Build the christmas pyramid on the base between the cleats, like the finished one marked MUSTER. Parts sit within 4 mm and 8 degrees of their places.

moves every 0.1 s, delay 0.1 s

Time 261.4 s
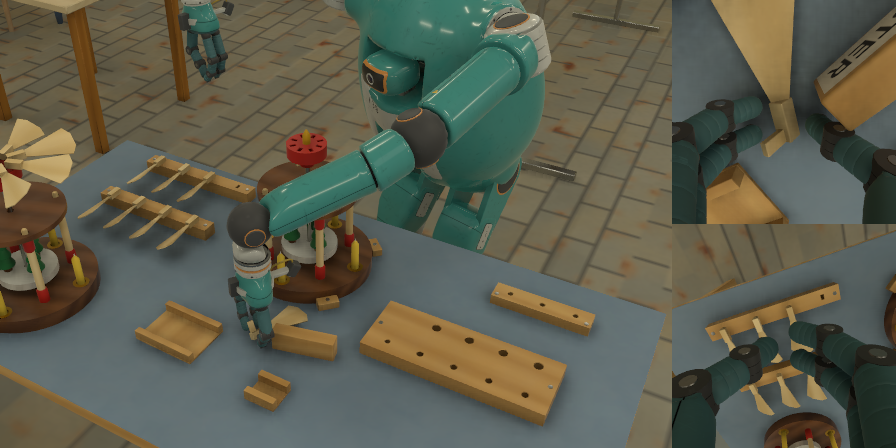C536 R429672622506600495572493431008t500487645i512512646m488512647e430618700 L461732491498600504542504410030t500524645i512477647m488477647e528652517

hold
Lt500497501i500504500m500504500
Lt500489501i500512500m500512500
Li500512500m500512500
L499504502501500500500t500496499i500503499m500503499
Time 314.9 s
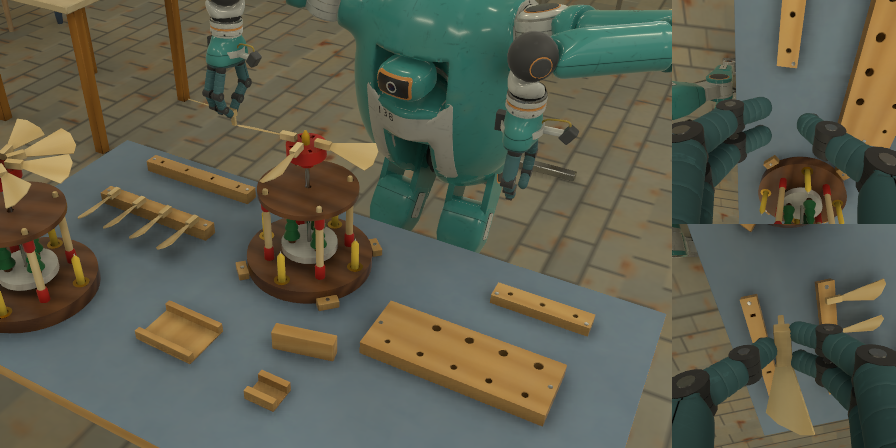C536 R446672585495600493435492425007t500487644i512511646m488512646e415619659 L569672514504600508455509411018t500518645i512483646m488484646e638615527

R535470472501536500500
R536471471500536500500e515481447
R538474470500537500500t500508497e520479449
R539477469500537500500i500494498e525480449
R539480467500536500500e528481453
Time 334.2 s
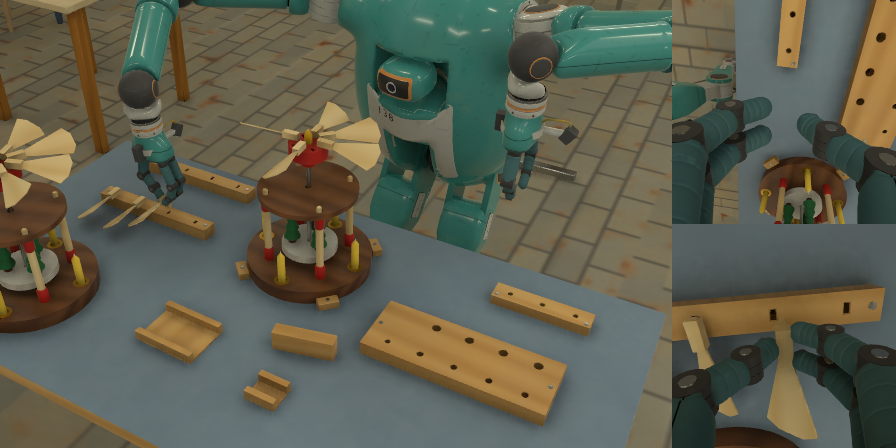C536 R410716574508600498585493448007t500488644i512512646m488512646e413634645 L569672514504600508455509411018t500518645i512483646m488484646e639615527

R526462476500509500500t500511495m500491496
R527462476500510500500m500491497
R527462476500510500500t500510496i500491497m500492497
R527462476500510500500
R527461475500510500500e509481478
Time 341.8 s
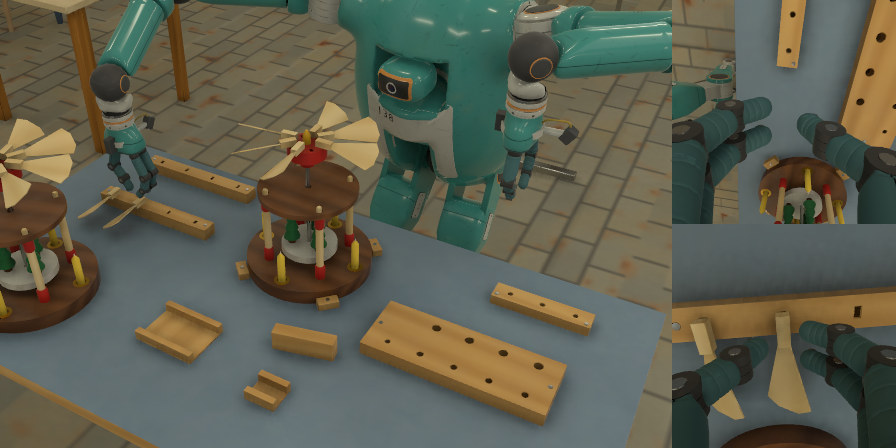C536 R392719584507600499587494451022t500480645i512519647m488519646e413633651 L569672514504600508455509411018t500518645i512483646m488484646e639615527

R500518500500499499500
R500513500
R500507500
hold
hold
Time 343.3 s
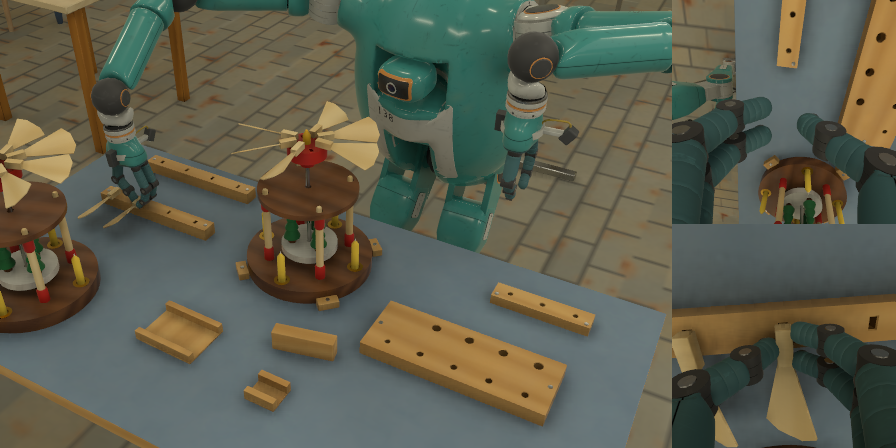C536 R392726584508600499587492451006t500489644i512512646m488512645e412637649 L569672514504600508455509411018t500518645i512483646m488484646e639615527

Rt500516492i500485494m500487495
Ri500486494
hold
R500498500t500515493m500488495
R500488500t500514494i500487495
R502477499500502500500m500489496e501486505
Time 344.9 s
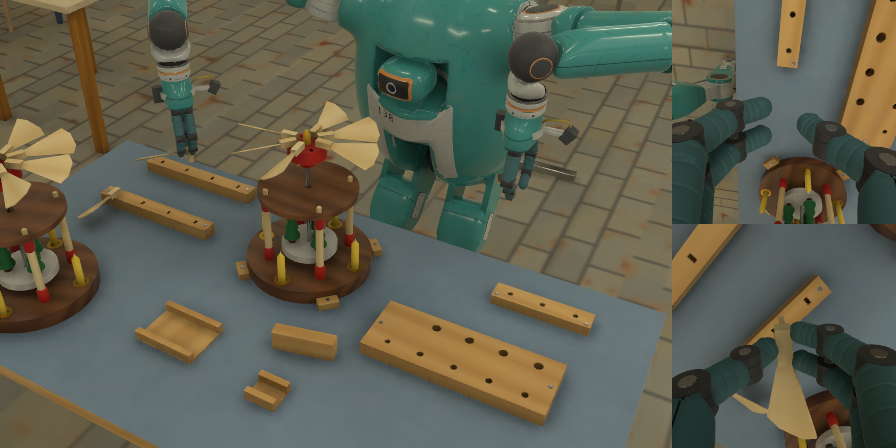C536 R424691580502600493529493404007t500488644i512512646m488512646e415620658 L569672514504600508455509411018t500518645i512483646m488484646e638615527

R541465494500529499500e505482487
R541465494500530499500
R541466495501530500500
R540465494501529500500t500509496
R541466491501530500500
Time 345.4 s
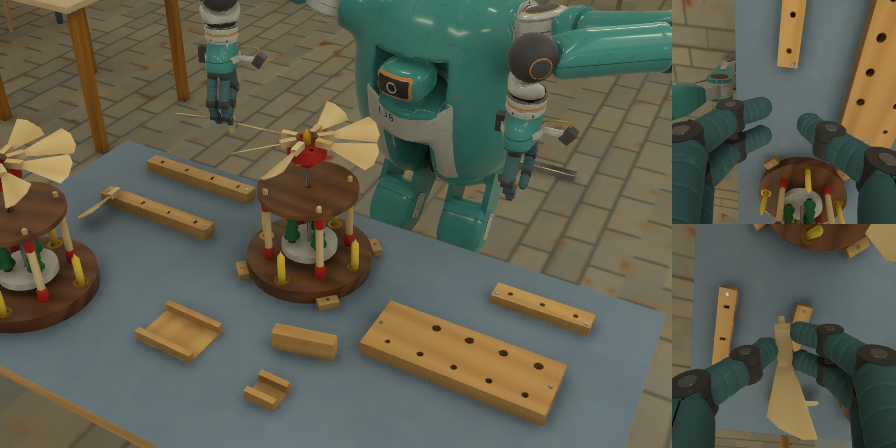C536 R446671577497600493474493404007t500488644i512512646m488512645e418611650 L569672514504600508455509411018t500518645i512483646m488484646e638615527

R541468487501530500500
R540471480500531500500e519476461
R538475473500532500500e524475458
R535480466501530500500e527479456
R533486462501529500500
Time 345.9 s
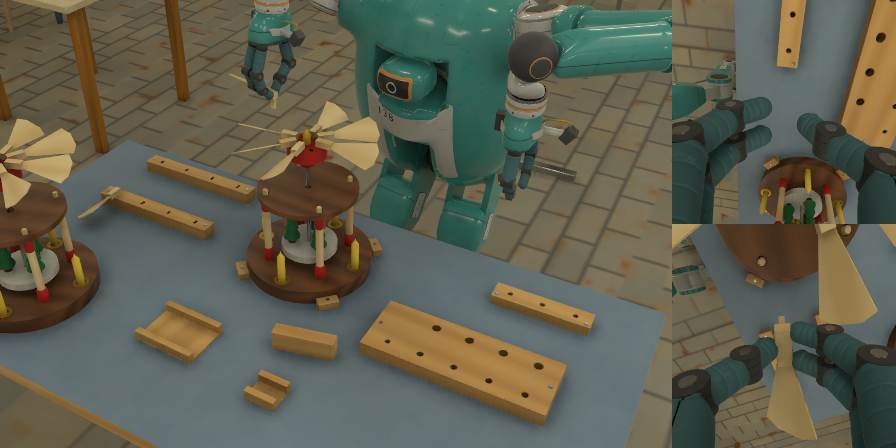C536 R468654569493600497426492433007t500488644i512512646m488512645e427599630 L569672514504600508455509411018t500518645i512483646m488484646e638615527

R526498467500524500500
R520508474500518500500
R511515486500510500500
R503516495499504500500
R500510500
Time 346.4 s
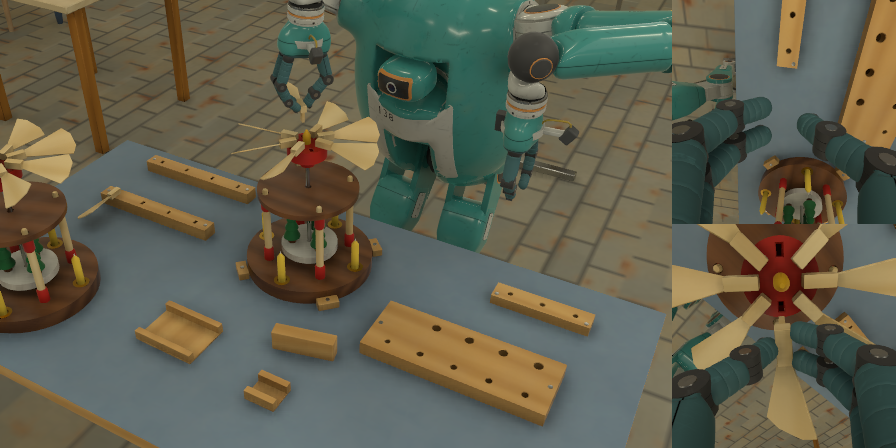C536 R481654553492600501406493467007t500488644i512512646m488512645e438596611 L569672514504600508455509411018t500518645i512483646m488484646e638615527

R499504501
hold
hold
R499504499499501498500
R499508498498502497500
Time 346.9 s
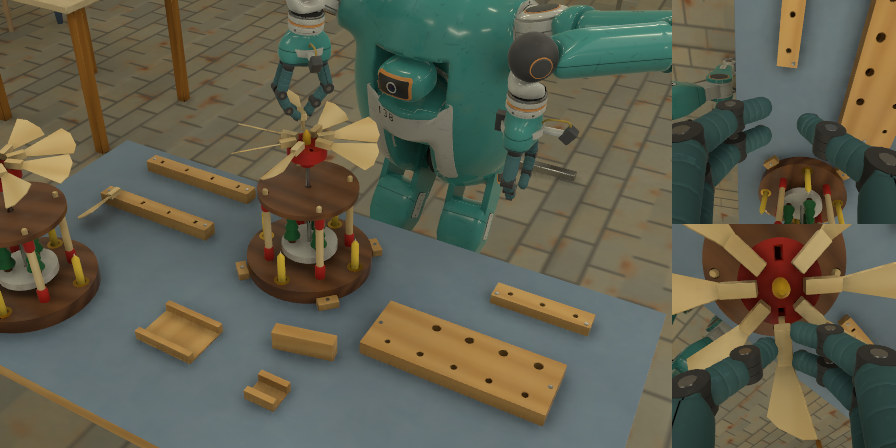C536 R480657553492600500406493467007t500488644i512512646m488512645e438597611 L569672514504600508455509411018t500518645i512483646m488484646e639615527

R499509499
R499508499499500499500
R500507500
R500506500
R500504500
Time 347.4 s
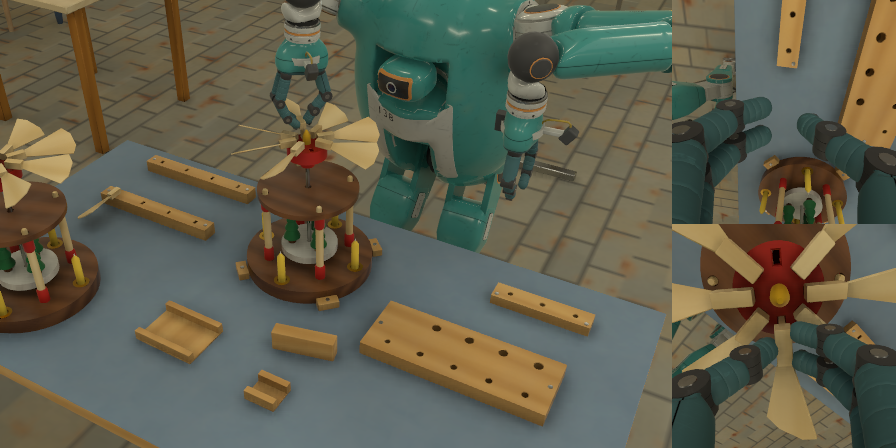C536 R480661552495600498405495469007t500488644i512512646m488512645e436599612 L569672514504600508455509411018t500518645i512483646m488484646e639615527

hold
hold
hold
hold
hold
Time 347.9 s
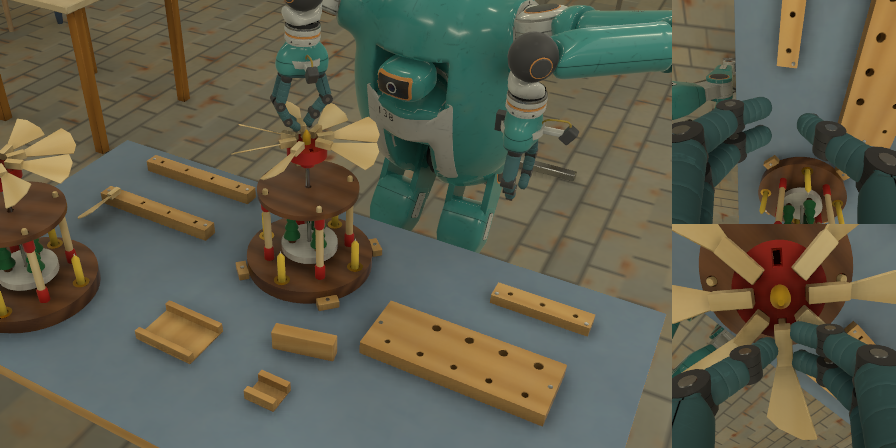C536 R480662553495600498405495469007t500488644i512512646m488512645e435599612 L569672514504600508455509411018t500518645i512483646m488484646e639615527

Rt500507497i500494498m500495498
Rt500502499i500498499m500498499
Rt500499500i500501500m500501500
Rt500498500i500502500m500502500
Rt500498500i500502500m500502500
hold
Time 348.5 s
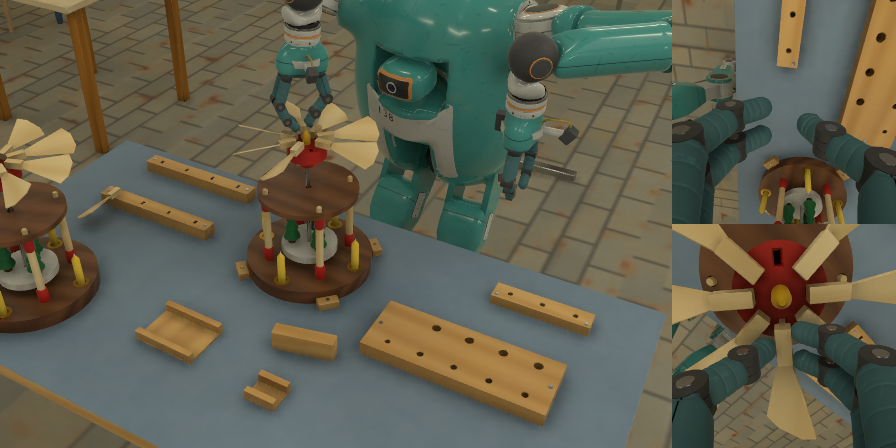C536 R480662552495600498405495469011t500486645i512513646m488514646e435599612 L569672514504600508455509411018t500518645i512483646m488484646e639615527

R500499500
R503494501t500499500i500502500
R506489502t500498500m500501500e504493501
R509494503t500498501m500502501e505494499
R510502503i500501500e505496497
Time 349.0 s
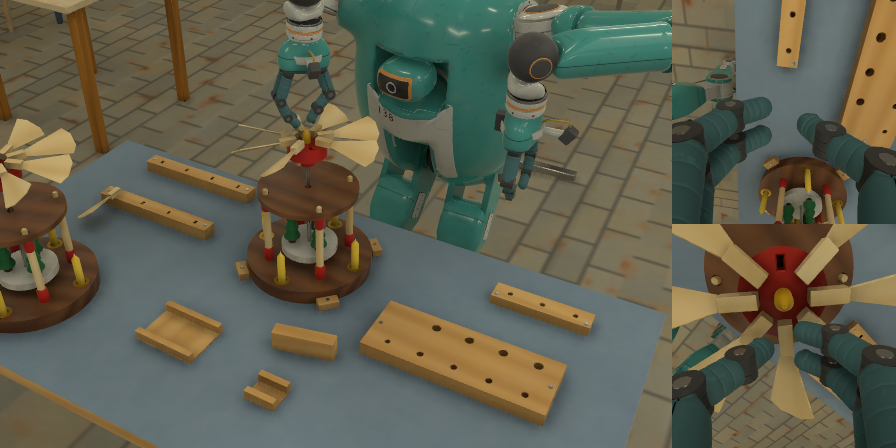C536 R481660553495600498405495469014t500484645i512515646m488515646e436598612 L569672514504600508455509411018t500518645i512483646m488484646e638615527

R506508502
R502507501t500499500
R500495501i500501500
R497477501500498500500t500498500i500503500m500502500
R481473507500490500500t500498500
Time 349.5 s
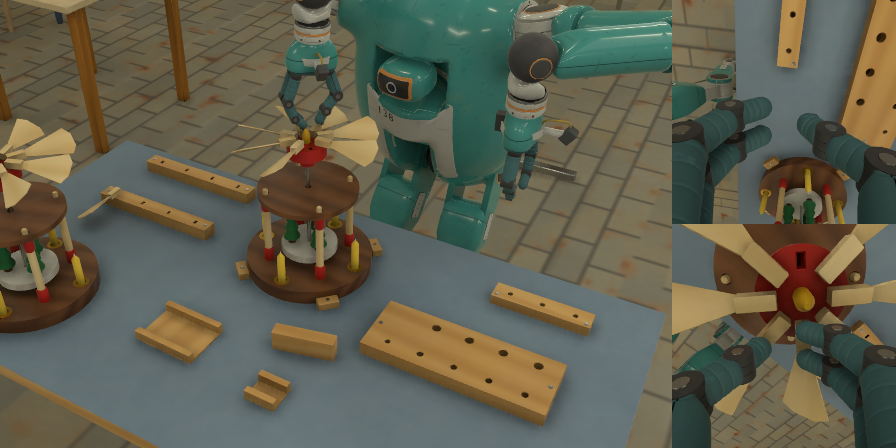C536 R484661554495600498405495469017t500482645i512516646m488517647e437597611 L569672514504600508455509411018t500518645i512483646m488484646e638615527

R464480513500481500500m500502500
R453488517500476500500
R450494518500473500500e477509537
R451502518500472500500
R451510518500471501500
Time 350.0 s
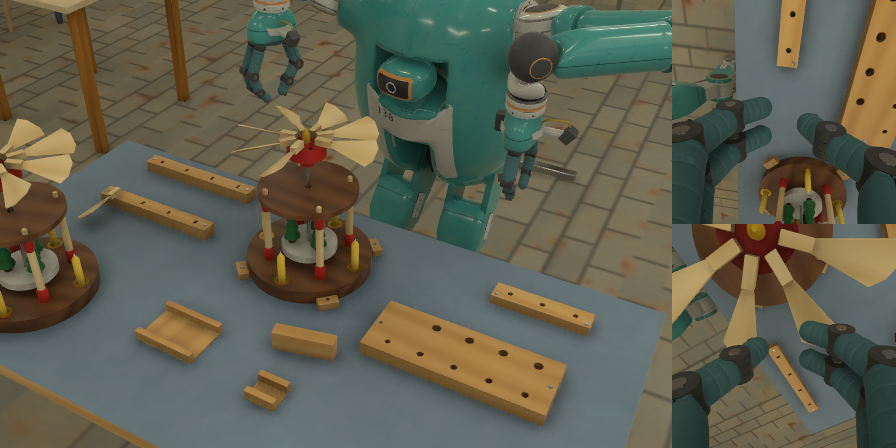C536 R465651561497600496421495438022t500480645i512519646m488519647e428599626 L568672514504600508455509411018t500518645i512483646m488484646e639615527

R454519517500472501500
R456526516499472500500
R458529516499473500500
R458531516500473501500
R459531515500473501500
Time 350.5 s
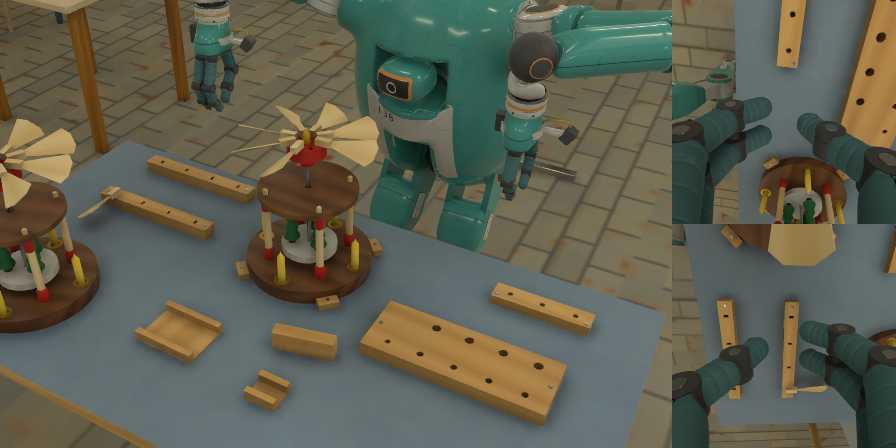C536 R440662570499600494463494407022t500480645i512519646m488519647e418610645 L569672514504600508455509411018t500518645i512483646m488484646e639615527

R459531514500473500500e495513523
R459531514500473500500e497509520
R459531515499473501500
R459531515499473501500
R459532516500473500500
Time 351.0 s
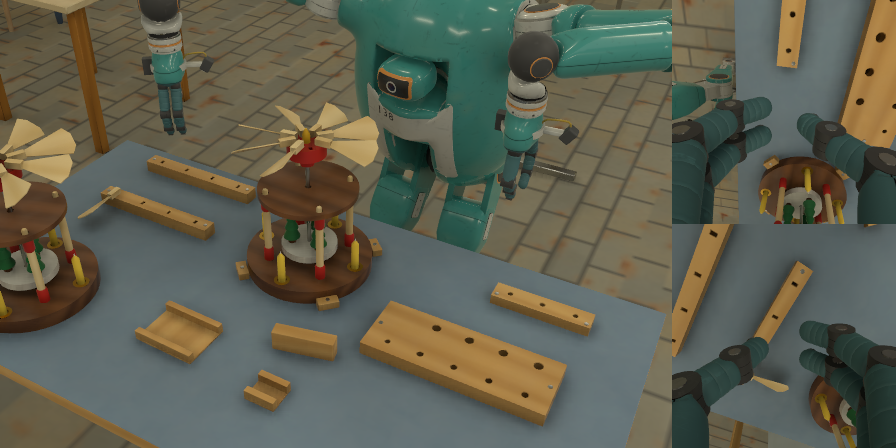C536 R418679578502600494513494401022t500480645i512519646m488519647e416617657 L569672514504600508455509411018t500518645i512483646m488484646e639615527

R459530515500473500500
R459531515500473500500
R459531515500473501500
R460531514500473501500
R461531514500473500500
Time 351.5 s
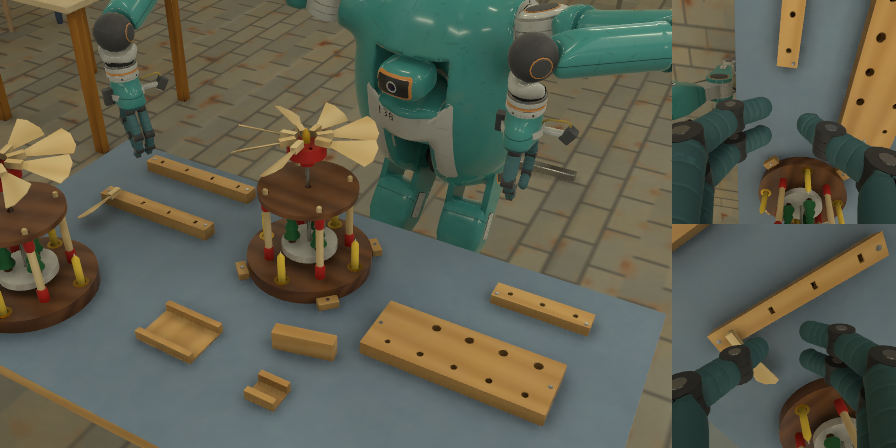C536 R395696587506600496560493420022t500480645i512519646m488519647e414625659 L569672514504600508455509411018t500518645i512483646m488484646e639615527

R463531514500475500500e497513488
R472531510499481501500
R482529506499487501500
R491525503500493501500
R497519501
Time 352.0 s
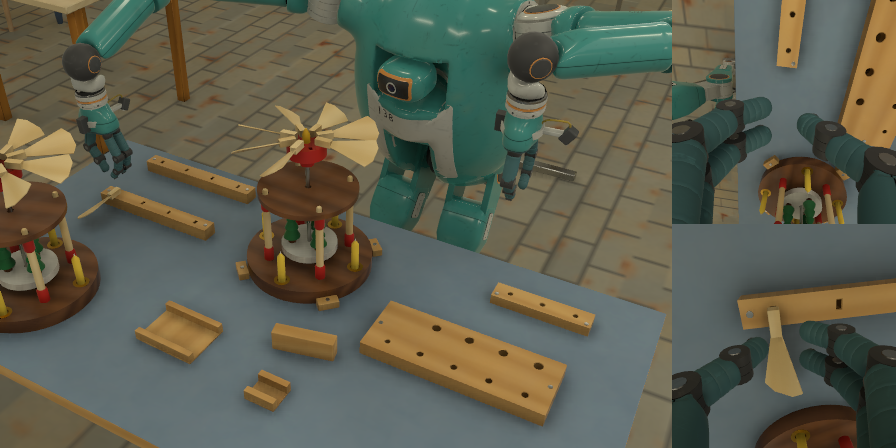C536 R378714593507600498586493449022t500480645i512519646m488519647e413633654 L569672514504600508455509411018t500518645i512483646m488484646e639615527

R500510500
R500503500
hold
hold
R500508500500500499500
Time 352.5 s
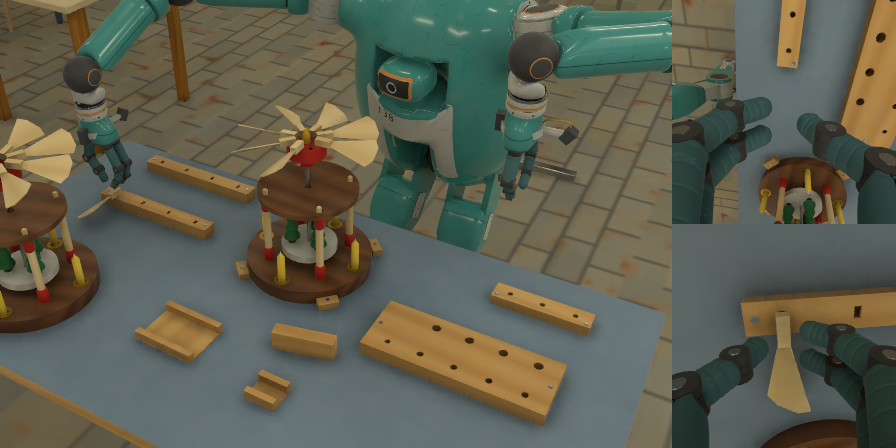C536 R377719593507600498587493451022t500480645i512519646m488519647e412635653 L569672514504600508455509411018t500518645i512483646m488484646e639615527

R500517500
R501518500501500499500
R500513500
R500507500
hold
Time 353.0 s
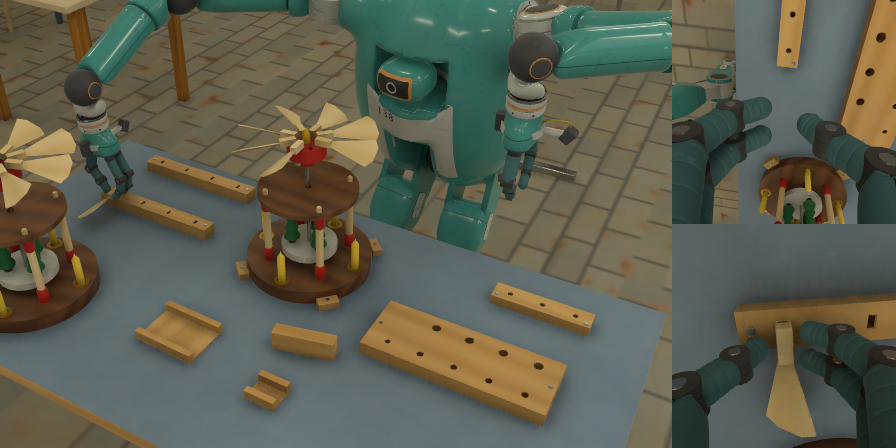C536 R377726593508600499587492451022t500480645i512519646m488519647e412639650 L569672514504600508455509411018t500518645i512483646m488484646e638615527

Rt500504500i500497500m500496500
Ri500496500m500495500
Rt500504500i500496500m500495500
Rt500504500i500496500m500496500
Rt500503499i500498499m500498499
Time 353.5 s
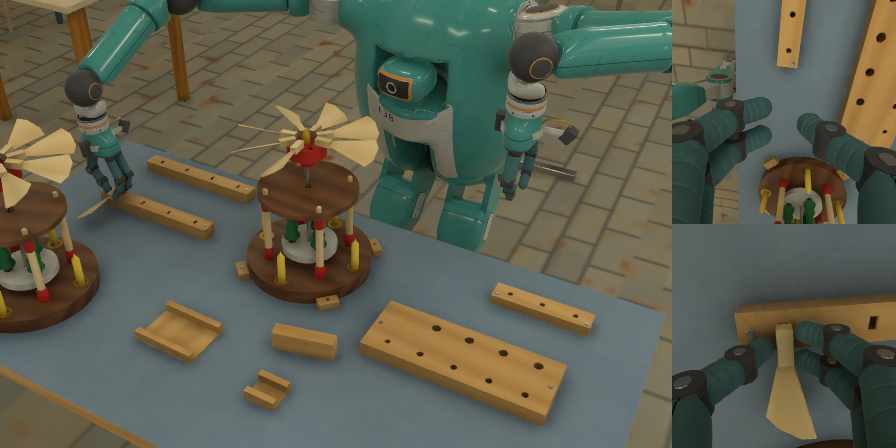C536 R377726593508600499587493451014t500484645i512516646m488514647e412639650 L569672514504600508455509411018t500518645i512483646m488484646e638615527

Rt500510496i500493497m500492497
Rt500515494i500489496m500488495
Rt500515493i500488496m500487495
Rt500515493i500488496m500487495
Rt500514494
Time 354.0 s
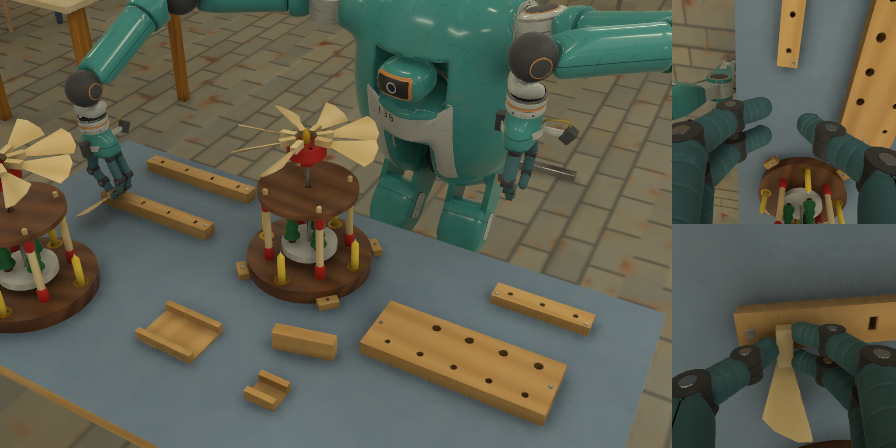C536 R377726593508600499587492451007t500488644i512513645m488512646e412639650 L569672514504600508455509411018t500518645i512483646m488484646e638615527

Rt500513494i500490496m500489495
R500498500t500511495i500491497m500490496
R500488500
R501477498t500510496i500492497m500491497
R510471491500497500500
R521469484500494500500t500509496m500492497e502482502
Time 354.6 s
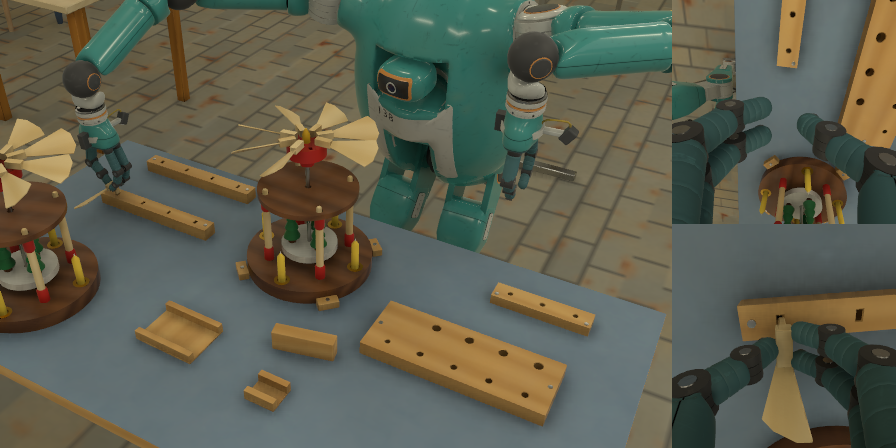C536 R378719592508600499587493451007t500488644i512513646m488512646e412637652 L569672514504600508455509411018t500518645i512483646m488484646e638615527

R529468478499493500500i500493497e501482497
R533468474499492500500t500508496m500493497
R535468474500491500500t500508497i500494498
R536467473500491499500
R536467473500491499500
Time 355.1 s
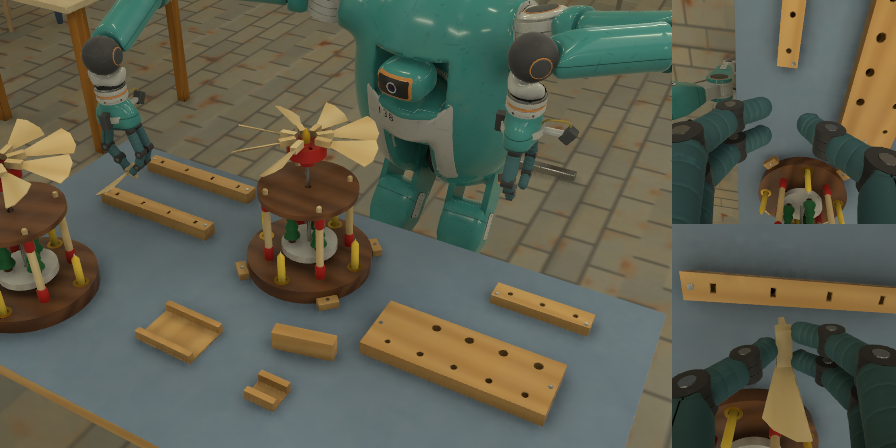C536 R395701580507600499594493465008t500487644i512512646m488512646e413629650 L569672514504600508455509411018t500518645i512483646m488484646e638615527

R535468474500491500500t500509496
R535468474500491500500e504488481
R536468473500491499500e506485478
R535467473499492499500t500508497e506488477
R535467473499492500500e507490477
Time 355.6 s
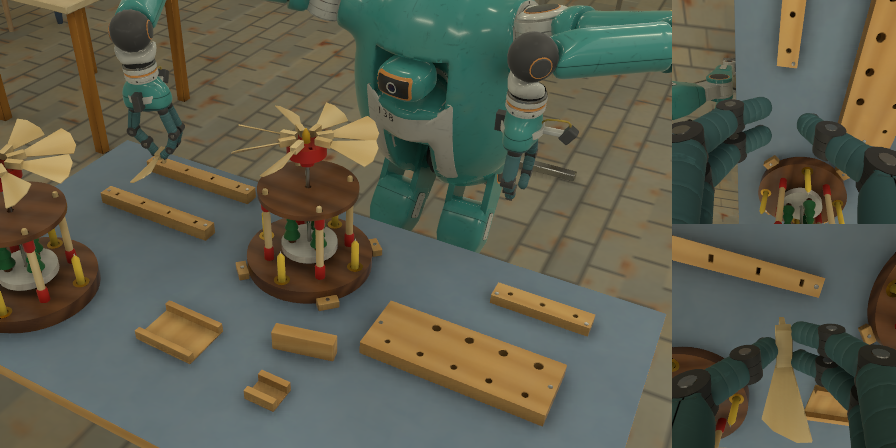C536 R414683565508600500598492482008t500488644i512513646m488512646e415622641 L569672514504600508455509411018t500518645i512483646m488484646e638615527

R535468474500491500500e509490472
R534466474500491500500e512485472
R535469474500491499500
R536468473499491499500
R536468474499491500500
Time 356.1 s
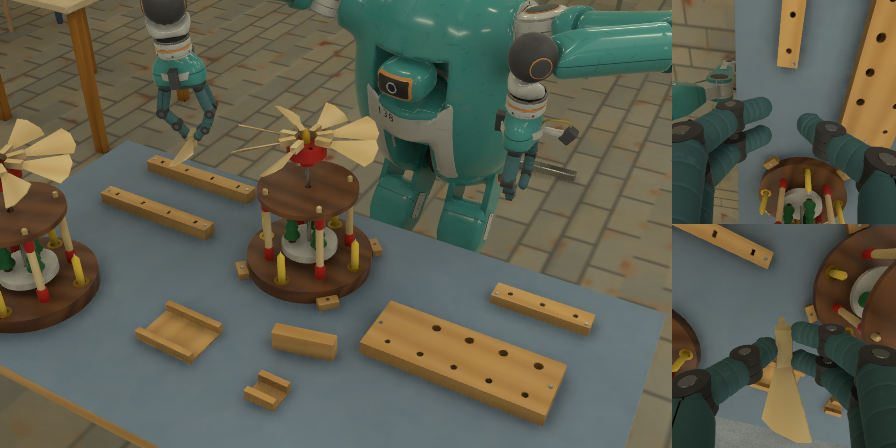C536 R434665551508600501600492499008t500487645i512513646m488512646e421616626 L569672514504600508455509411018t500518645i512483646m488484646e638615527

R537469475500491500500
R541472477500491500500e523484471
R545477481499490500500t500507497m500494498
R549484487499490500500
R552490491499491500500
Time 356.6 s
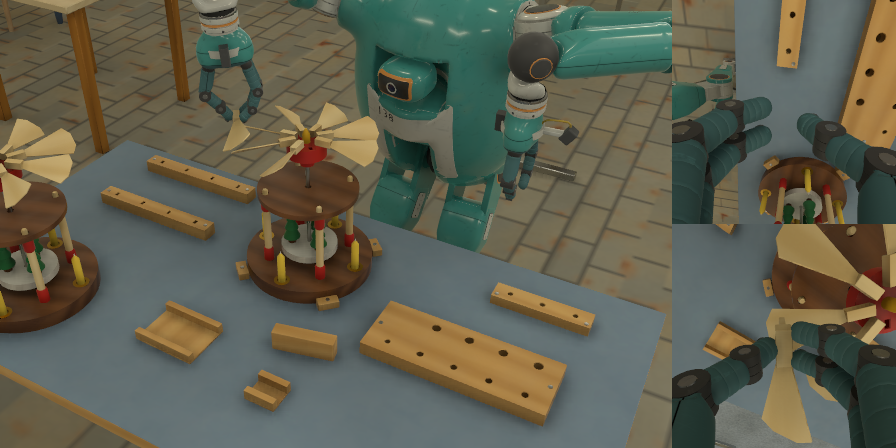C536 R456650538507600501598493517008t500487645i512513646m488512646e432608610 L569672514504600508455509411018t500518645i512483646m488484646e638615527

R553495495499491500500
R552500497500491499500e518494484
R543509499500493499500
R532517500500495500500
R517521499
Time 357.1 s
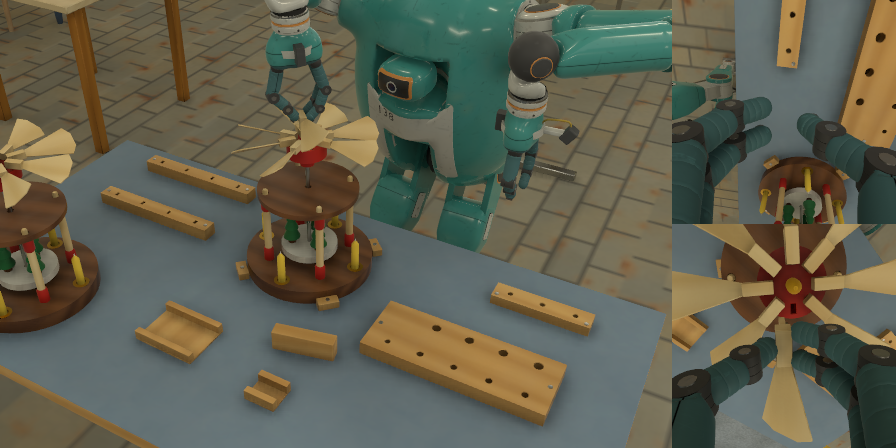C536 R483651537507600502595493532008t500487645i512513646m488512646e441606600 L569672514504600508455509411018t500518645i512483646m488484646e639615527

R505517499
R501511500
hold
hold
hold
R498503503499498500500
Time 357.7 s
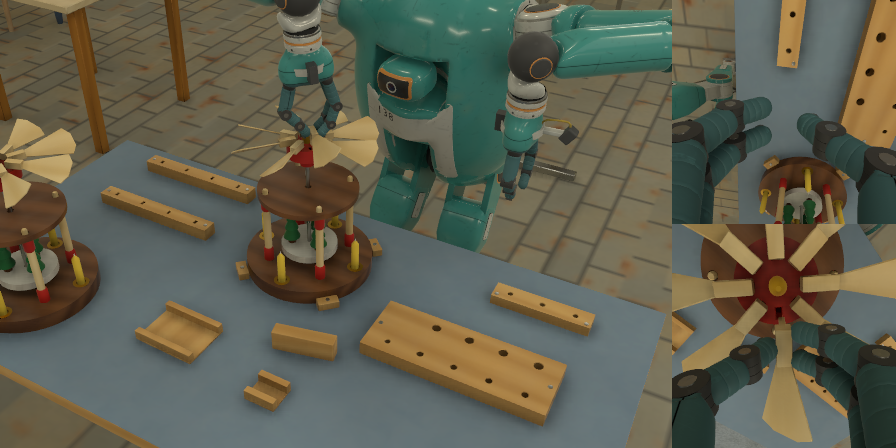C536 R486657536507600502594493533008t500487645i512513646m488512646e442609598 L569672514504600508455509411018t500518645i512483646m488484646e638615527

R497506505498497501500
R498507504498498501500
R500506501
R500506500
R500507500
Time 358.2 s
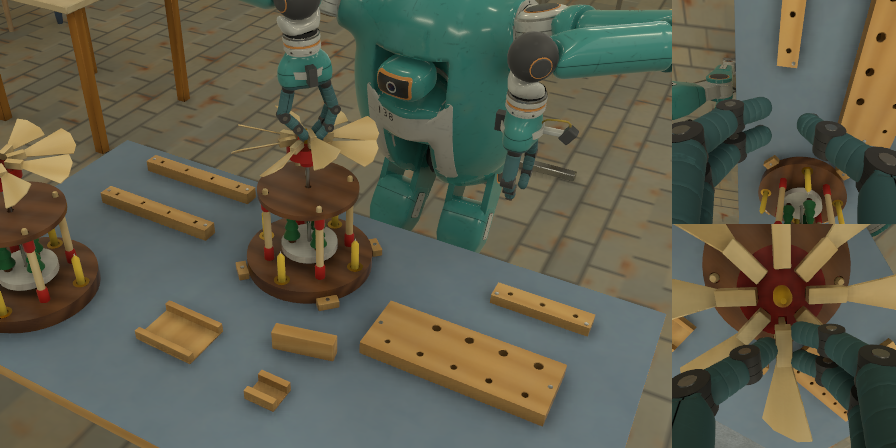C536 R485660538506600500593494536008t500487645i512513646m488512646e439610599 L569672514504600508455509411018t500518645i512483646m488484646e639615527

hold
hold
hold
Rt500504499i500497499m500497499
Rt500501500i500499500m500499500
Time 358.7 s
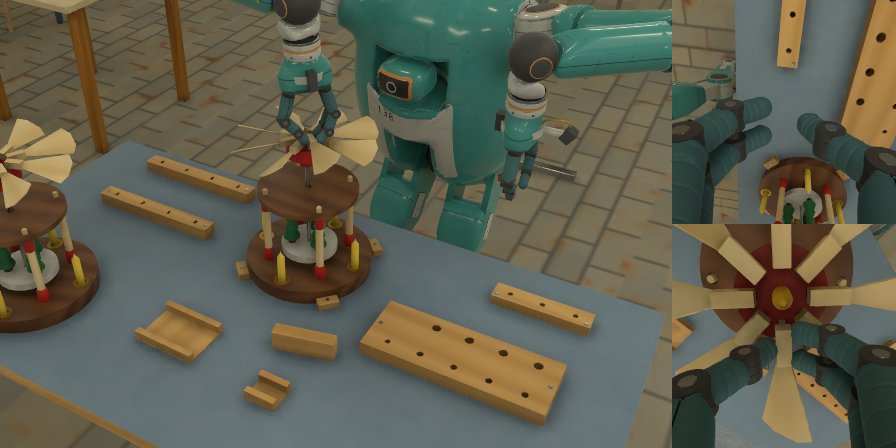C536 R485662538506600500593494536008t500487645i512513646m488512646e439611599 L569672514504600508455509411018t500518645i512483646m488484646e639615527

Rt500498500i500502500m500502500
Rt500497500i500503500m500503500
hold
hold
Rt500499500m500502500
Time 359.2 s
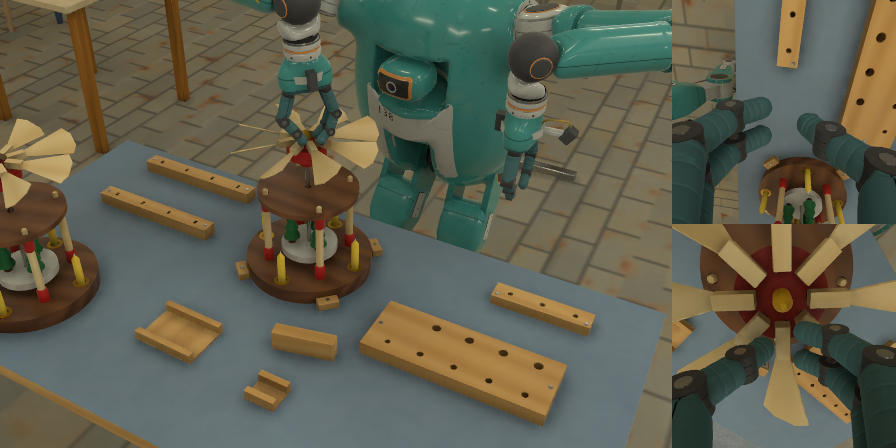C536 R485662538506600500593494536014t500484645i512515646m488515646e439611599 L569672514504600508455509411018t500518645i512483646m488484646e638615527

Rt500499500i500501500m500502500
R499497499t500499500 L500499500
R496491498t500499500
R493491497 L501498500
R490499497
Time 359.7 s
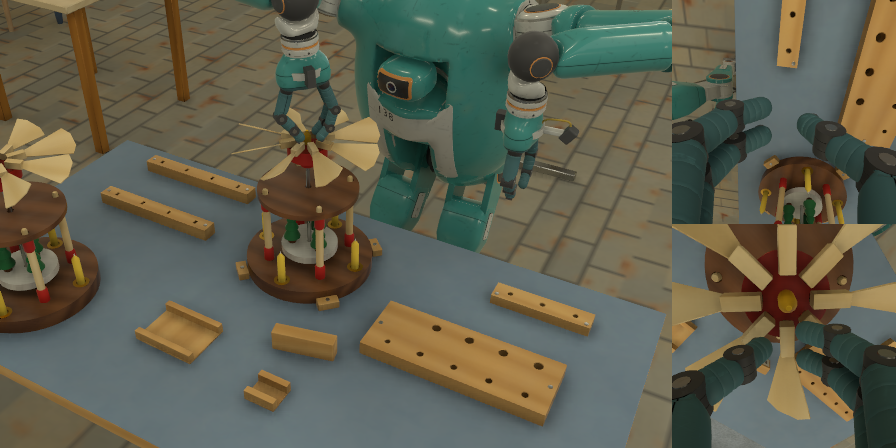C536 R484659537506600500593494536017t500483645i512516646m488517646e439610599 L569672514504600508455509411018t500518645i512483646m488484646e638615527

R492507497t500499500
R496511498e498502501
R499503500
R500485501 L500500500
R496474508499499500500t500491500i500510500m500509500
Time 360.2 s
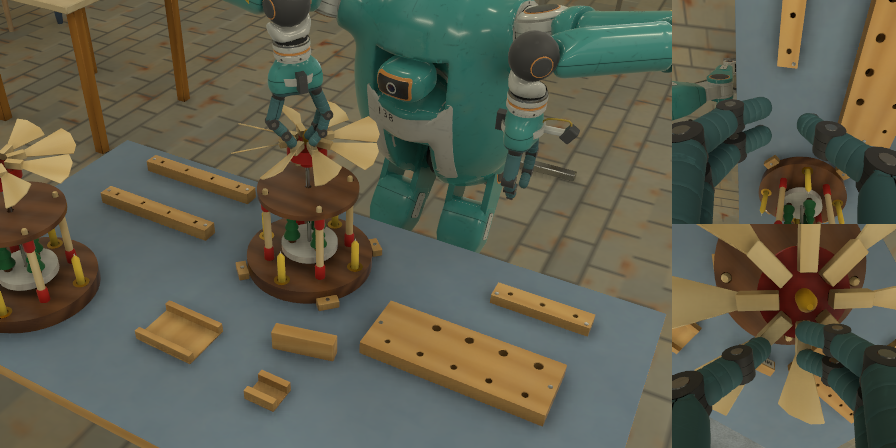C536 R481661536506600500593494536018t500482645i512516646m488517646e439611600 L569672514504600508455509411018t500518645i512483646m488484646e639615527

R488474522499497500500t500483500i500518500m500518500
R480480534498495500500t500476500i500525500m500525500
R476487541497495500500t500477500i500524500m500524500e474493541
R475493543498495500500t500484500
R475496544498494500500i500509500
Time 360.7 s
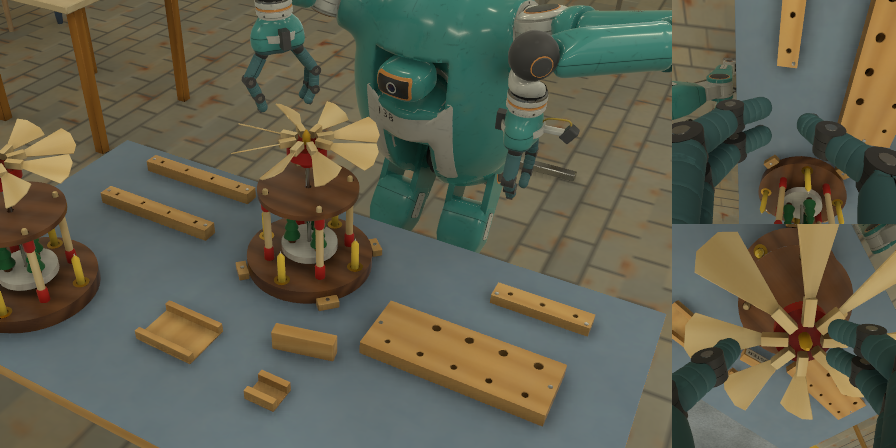C536 R472650552506600496591496542069t500456646i512542647m488542647e430606613 L569672514504600508455509411018t500518645i512483646m488484646e639615527

R475499544498494500500
R474500544497494500500
R475500544498494499500m500501500e486504554
R475500544498494499500e491504555
R477500540498495500500e495504553
